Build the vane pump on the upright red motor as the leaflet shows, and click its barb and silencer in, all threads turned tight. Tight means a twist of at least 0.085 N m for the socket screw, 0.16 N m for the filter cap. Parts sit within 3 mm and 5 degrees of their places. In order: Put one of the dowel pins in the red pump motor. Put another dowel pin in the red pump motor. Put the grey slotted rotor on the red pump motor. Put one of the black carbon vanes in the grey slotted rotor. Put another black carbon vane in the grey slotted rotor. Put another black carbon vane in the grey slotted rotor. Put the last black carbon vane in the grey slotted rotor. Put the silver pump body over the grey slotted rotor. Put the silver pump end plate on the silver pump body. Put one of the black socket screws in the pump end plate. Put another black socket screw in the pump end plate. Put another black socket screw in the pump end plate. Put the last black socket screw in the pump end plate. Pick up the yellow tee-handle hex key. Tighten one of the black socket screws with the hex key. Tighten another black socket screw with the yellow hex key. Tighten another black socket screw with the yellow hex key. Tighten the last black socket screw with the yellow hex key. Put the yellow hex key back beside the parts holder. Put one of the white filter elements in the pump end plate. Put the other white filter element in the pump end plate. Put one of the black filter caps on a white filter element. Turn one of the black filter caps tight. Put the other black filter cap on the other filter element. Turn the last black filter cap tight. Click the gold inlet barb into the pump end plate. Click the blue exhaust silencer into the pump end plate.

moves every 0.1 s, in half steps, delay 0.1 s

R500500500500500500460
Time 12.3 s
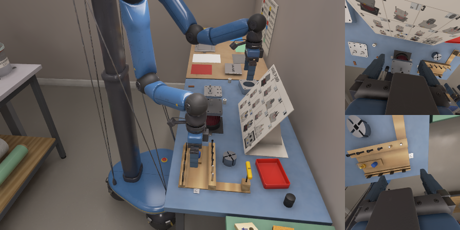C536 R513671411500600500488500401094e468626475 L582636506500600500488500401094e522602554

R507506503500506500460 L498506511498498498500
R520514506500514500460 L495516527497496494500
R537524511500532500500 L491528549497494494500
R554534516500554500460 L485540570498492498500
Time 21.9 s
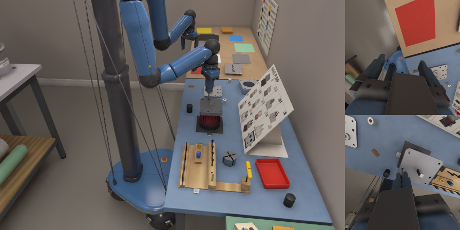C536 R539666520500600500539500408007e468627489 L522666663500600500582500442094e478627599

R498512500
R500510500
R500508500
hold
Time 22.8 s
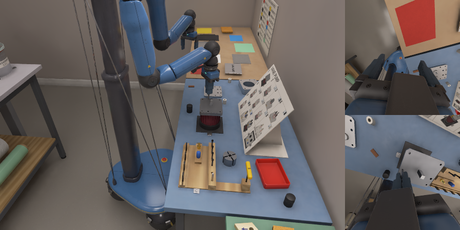C536 R539668520500600500539500408007e468627489 L522666663500600500582500442094e478627599

R500518498
R500516498498500500500
hold
hold
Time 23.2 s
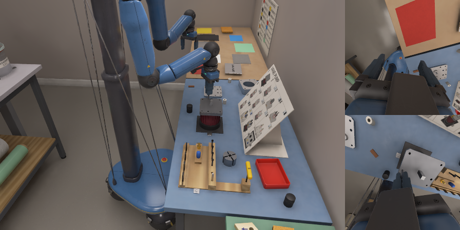C536 R539668521501600500539499408007e468627489 L522666663500600500582500442094e478627599

R500508498
R500502498500500500515
R498500498
hold
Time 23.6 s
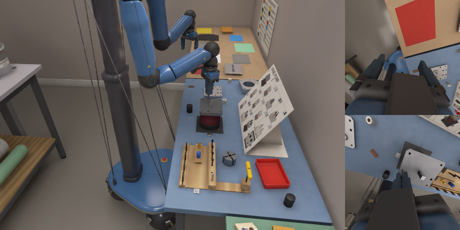C536 R539668521501600500539499408007e468627489 L522666663500600500582500442094e478627599

hold
hold
hold
hold
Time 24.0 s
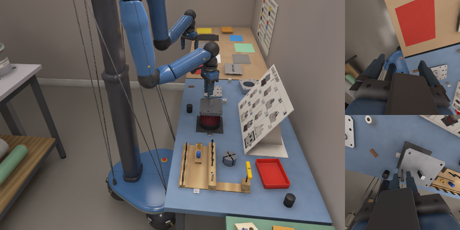C536 R539668520501600500539499408022e467627489 L522666663500600500582500442094e478627599

hold
R502486500
R502470500
R500466500
R500470500502500500478
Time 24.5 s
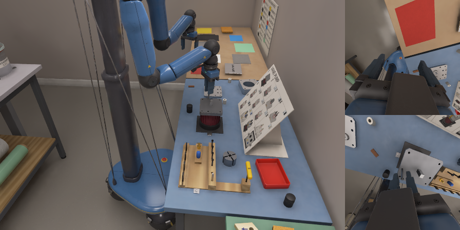C536 R539665520501600500539499408022e468627489 L522666663500600500582500442094e478627599

R500482500
R500494500500500502500
R500504500498500502500
R500510500
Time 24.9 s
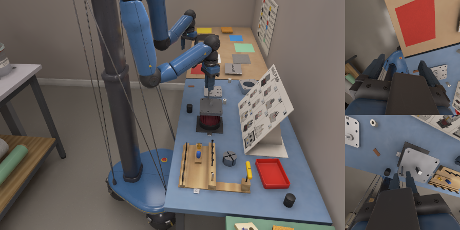C536 R539661520500600500539500408014e469627490 L522666663500600500582500442094e478627599

R498514500
R498518500
R498520498
R495526497
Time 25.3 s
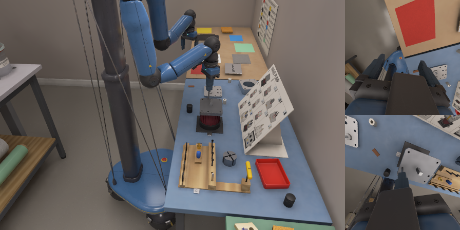C536 R540663521501600500539500408000e469627490 L522666663500600500582500442094e478627599

R497532496
R499534496
R497540496
R497546496
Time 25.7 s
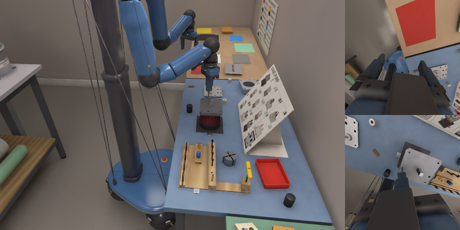C536 R539664521501600500539500408000e469627490 L521666663500600500582500442094e478627599

R495548497
R508502498500500500510
R508502500500500502505 L508498500
hold
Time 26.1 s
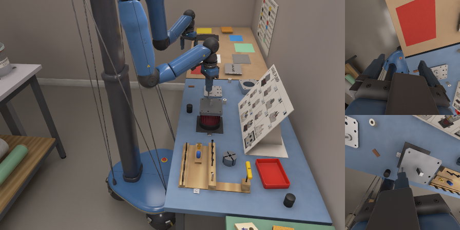C536 R539663521502600501539500408000e469627489 L521666662500600500582500442094e478627599

hold
R496504499
R496502499 L498500498
hold
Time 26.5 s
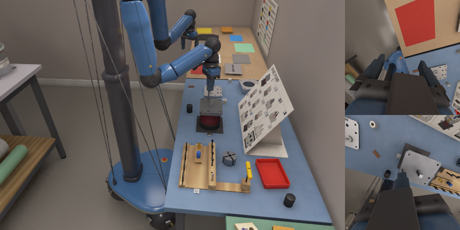C536 R541664521502600501539500408000e469627490 L522666663500600500582500442094e478627599

L502502500
R502500498
R501490496
R500480490500502498526
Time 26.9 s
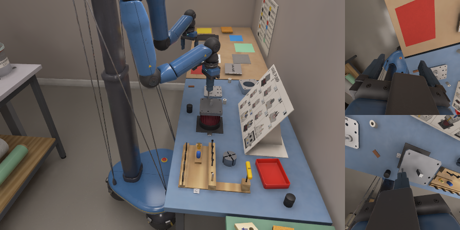C536 R540664521501600501539500408000e469627490 L522666663500600500582500442094e478627599

R497482466500506498500
R495494440500512500500
R494502418500518500500
R493508401500524500500
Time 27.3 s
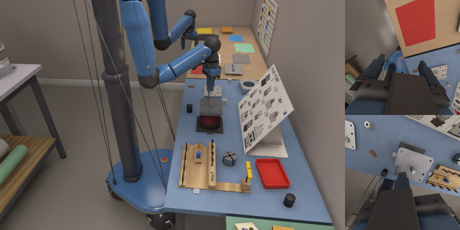C536 R540661513502600501534500406004e467627488 L522666663500600500582500442094e478627599

R492512396500530500500
R492514396498532500500
R492516396498534500500
R492518396498536502500
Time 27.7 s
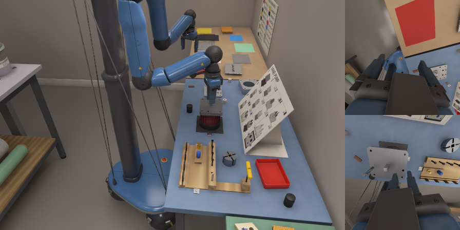C536 R538663491502600501514501401026e461627486 L522666662500600500582500442094e478627599

R492520396498538500500
R492520394498540500500
R492522394498540500500
R492522396498540500500
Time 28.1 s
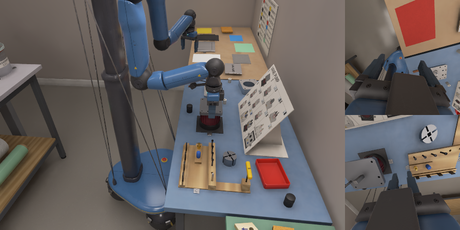C536 R536667467501600501485501401026e460627486 L522666663500600500582500442094e478627599

R490524396498540500500
R492524396498540500500
R492524396498538502500
R492526398498536500500
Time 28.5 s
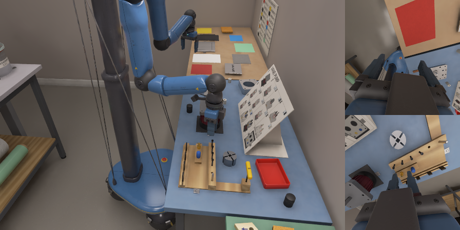C536 R534673444501600500456501410026e465627483 L522666663500600500582500442094e478627599

R492528398498534500500
R491528398498530500500
R491528402498526500500
R493528412498522500500
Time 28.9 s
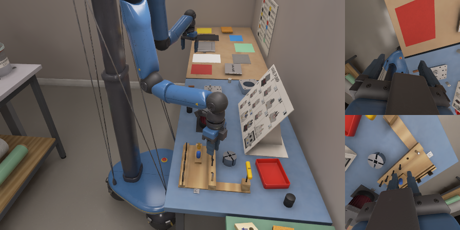C536 R532679422500600500434500424026e472626475 L522666663500600500582500442094e478627599

R496524436498516500500
R496518460498508500500
R498510480
R501502494500502500500
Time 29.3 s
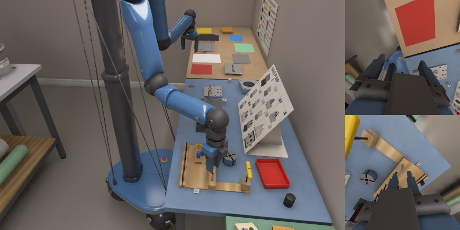C536 R531685407500600500426500433026e477624467 L522666662500600500582500442094e478627599

hold
hold
hold
R500512500
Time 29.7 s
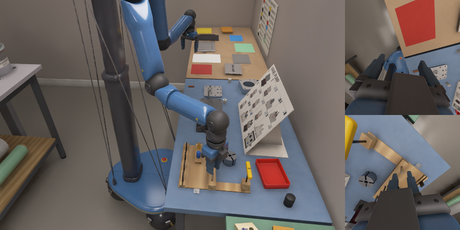C536 R531685406500600500425500434026e478623466 L522666663500600500582500442094e478627599

R502524502498500498500
R502534502
R500542502
R500536500
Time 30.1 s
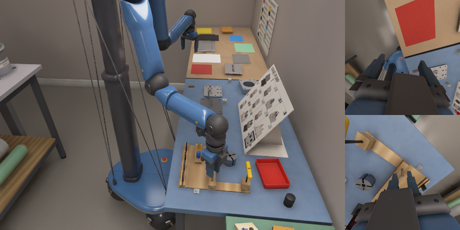C536 R531691407500600499425500434026e478624466 L522666663500600500582500442094e478627599

R500526500
R500514500
hold
hold
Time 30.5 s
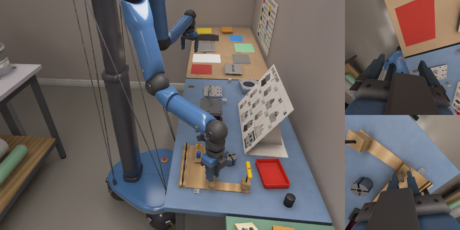C536 R531696407501600499425500434026e478623466 L522666663500600500582500442094e478627599

R500500500500500500474
hold
hold
hold
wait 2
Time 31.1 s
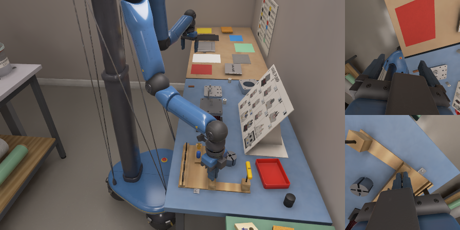C536 R531696407501600499425500434007e478623466 L522666663500600500582500442094e478627599

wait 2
R500480500
R500458500
R501446504500498500500
R500442510500494500500
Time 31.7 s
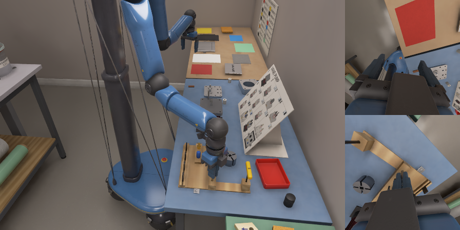C536 R531692407501600499425500434006e478623466 L522666662500600500582500442094e478627599

R503442534500488500500
R505446558500484502500
R507456580500478502500
R510466594502472500500
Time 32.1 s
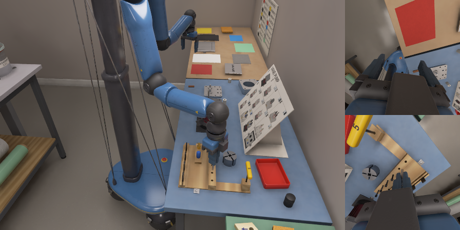C536 R532679414500600498431499428006e475625471 L522666662500600500582500442094e478627599

R509474598502468500500
R509478600502466500500
R508480602502466500500
R508482602502464502500
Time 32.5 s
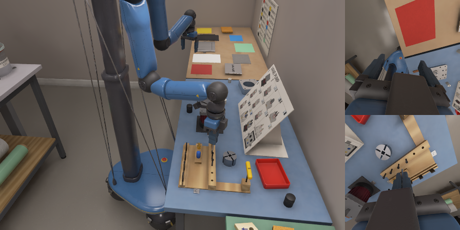C536 R534672435501600499450499414006e468627480 L522666663500600500582500442094e478627599

R507484600502462502500
R508486602502464500500
R506486603502466500500
R504486603500466500500
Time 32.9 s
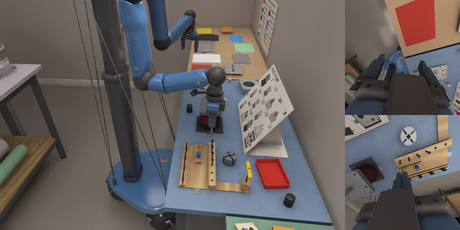C536 R536669458501600499475499403006e462627485 L522666663500600500582500442094e478627599

R504486603500468500500
R503484601502472500500
R501484589502478502500
R498488576502482502500
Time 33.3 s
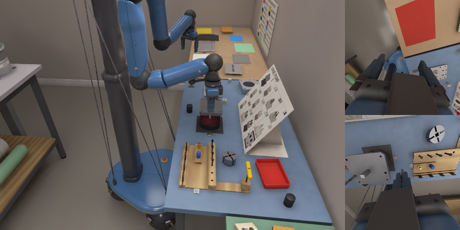C536 R536665480501600499499499400006e459627486 L522666663500600500582500442094e478627599

R500496551502488500500
R499504527
R498506511
R499502504
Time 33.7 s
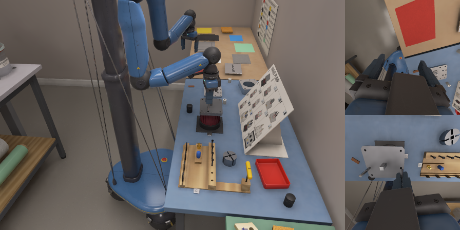C536 R536664492500600499508499400006e459627486 L522666663500600500582500442094e478627599

hold
hold
R502504502
R504508501500498500500
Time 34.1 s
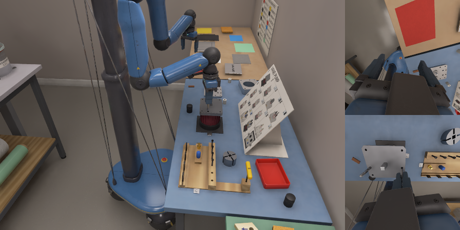C536 R536664493500600500508500400006e459627486 L522666663500600500582500442094e478627599

R502508502
R500506500
R500508500
R500510500
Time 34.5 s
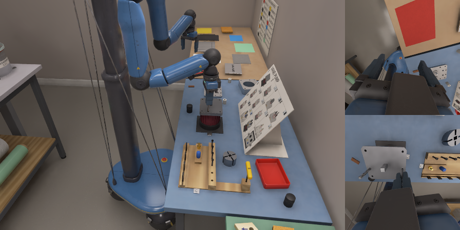C536 R536666493500600500509500400006e459627486 L522666663500600500582500442094e478627599

R500510500
R500510500
hold
hold
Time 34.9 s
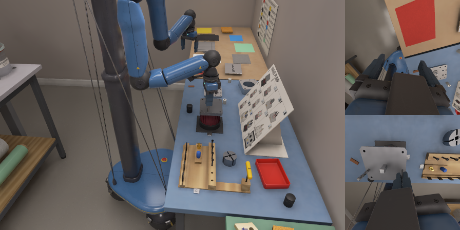C536 R536668493501600500509500400006e459627486 L522666663500600500582500442094e478627599

hold
R500510498
R500516498
R500516500
R500516500
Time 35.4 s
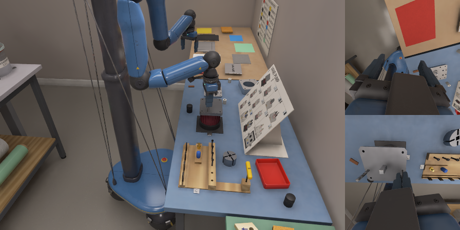C536 R536669493501600500509500400006e458627486 L522666663500600500582500442094e478627599

hold
R500512498
hold
hold
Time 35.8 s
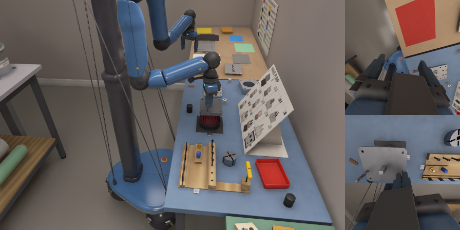C536 R536670493501600500509500400006e458627486 L522666663500600500582500442094e478627599

R500506498
R500502498500500500516
hold
hold
hold
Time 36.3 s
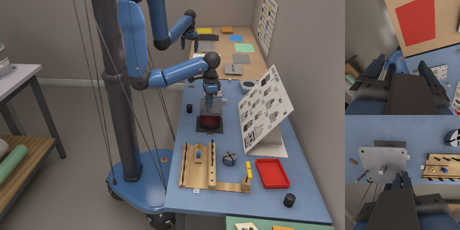C536 R536670493500600500509500400016e458627486 L522666663500600500582500442094e478627599

hold
hold
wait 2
R498484500
R498470500
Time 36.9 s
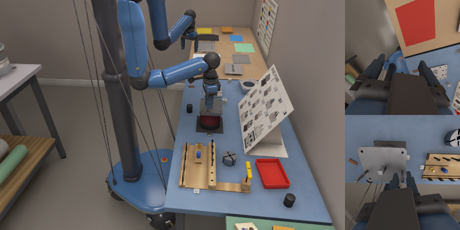C536 R536670493501600500509500400022e458627486 L522666663500600500582500442094e478627599

R498466500
R498468500
R500480500
hold
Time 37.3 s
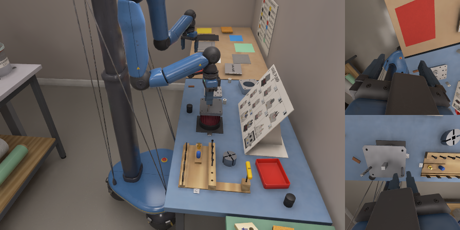C536 R536663493501600500509500400022e459627486 L522666663500600500582500442094e478627599

hold
R500500500500500500478
hold
hold
hold
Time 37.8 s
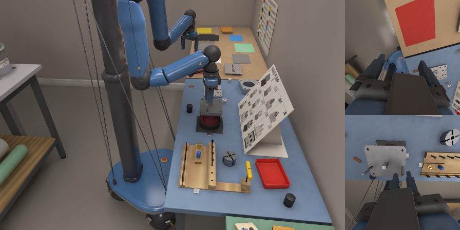C536 R536662493501600500509500400022e459627486 L522666663500600500582500442094e478627599

hold
hold
hold
R500504498
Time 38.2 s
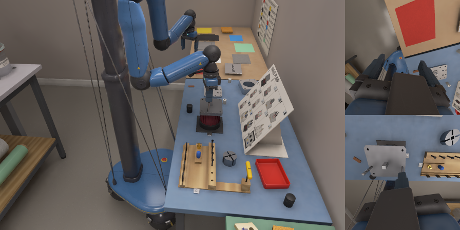C536 R536662493501600500509500400000e459627486 L522666663500600500582500442094e478627599

R500510498
R498514500
R498516500
R498522500
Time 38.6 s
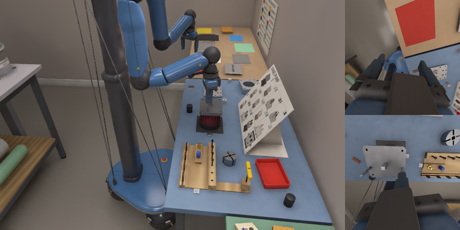C536 R536664493501600500509500400000e459627486 L522666663500600500582500442094e478627599

R498528500
R496536499
R498542498
hold
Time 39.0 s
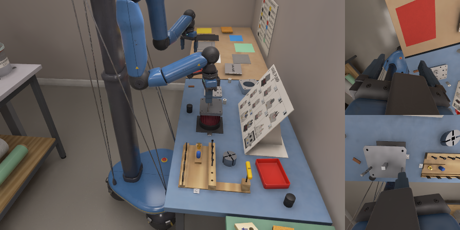C536 R536664493503600500509500400000e459627486 L521666663500600500582500442094e478627599

hold
hold
R496524499
R498506498
R503494495
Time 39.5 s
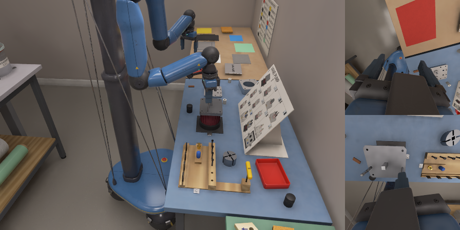C536 R535664493502600500509500400000e458627486 L521666663500600500582500442094e478627599

R513488491500502500540
R528496478500508500540
R542514463500512502540
R551530445500516500540
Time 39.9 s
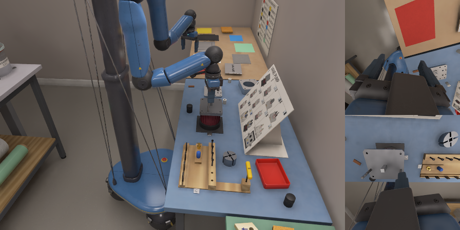C536 R539663490501600500506500400000e462627486 L522666663500600500582500442094e478627599

R554542431500522500540
R546546422500526500540
R537546418498528500540
R526548414498528498535
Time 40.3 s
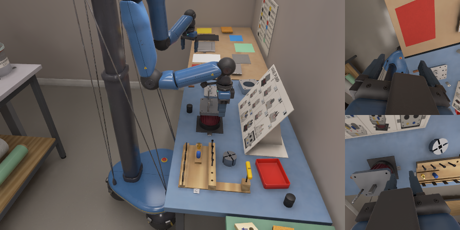C536 R550671476500600501491501400043e472627485 L522666663500600500582500442094e478627599

R518548411500528498500
R511546410500528498500
R507546411498526498500
R502546414498522500500
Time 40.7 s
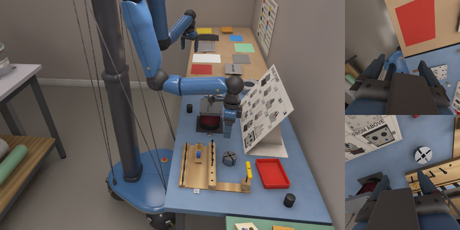C536 R555682457500600501469501405078e478625480 L522666663500600500582500442094e478627599

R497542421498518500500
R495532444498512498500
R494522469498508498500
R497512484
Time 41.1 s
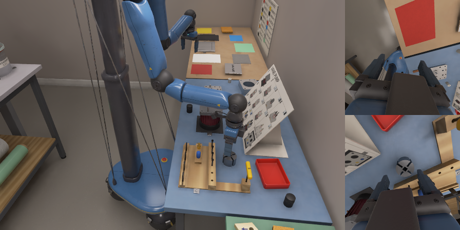C536 R554691440500600500457500410078e483624475 L522666662500600500582500442094e478627599

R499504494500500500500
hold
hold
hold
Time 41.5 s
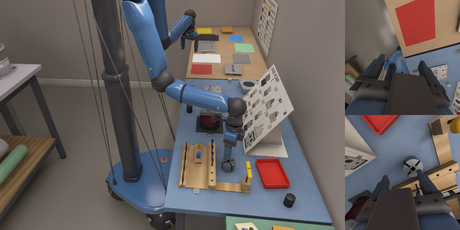C536 R554693438500600500455500411078e483624474 L522666663500600500582500442094e478627599

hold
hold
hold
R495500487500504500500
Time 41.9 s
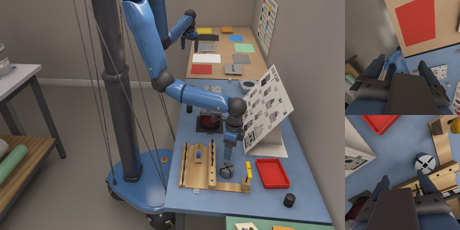C536 R554693438500600500455500411078e483624474 L522666662500600500582500442094e478627599

R490500469500508500500
R485496454500514500500
R484494446500516500500
R487498456500512500500
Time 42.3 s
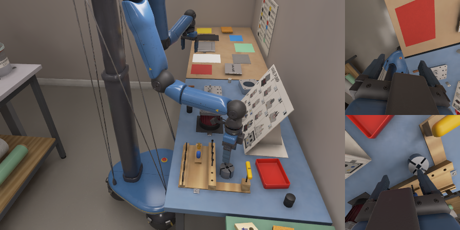C536 R552693432500600500450500414078e484623472 L522666663500600500582500442094e478627599

R491504473500508500500
R495504487
R499500494
hold
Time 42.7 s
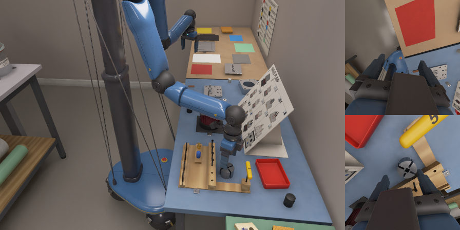C536 R550693425500600500444500417078e484623469 L522666662500600500582500442094e478627599

hold
hold
R497510493
R493520485
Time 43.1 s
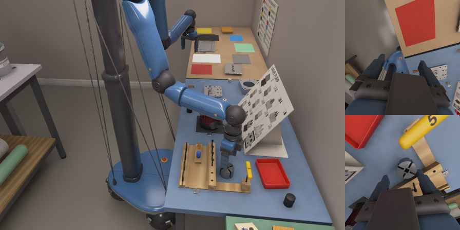C536 R550693425500600500444500417078e484622469 L522666663500600500582500442094e478627599

R495532483
R497542486
R497540493
R498530498
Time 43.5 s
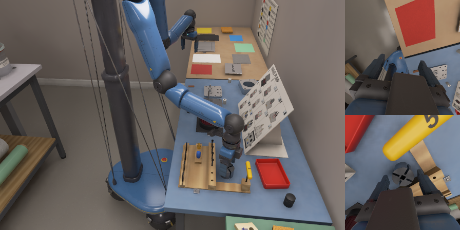C536 R549701421500600500444500417078e486622467 L522666663500600500582500442094e478627599

R500516500
hold
hold
R500498500500500500460
R500498500500500500460
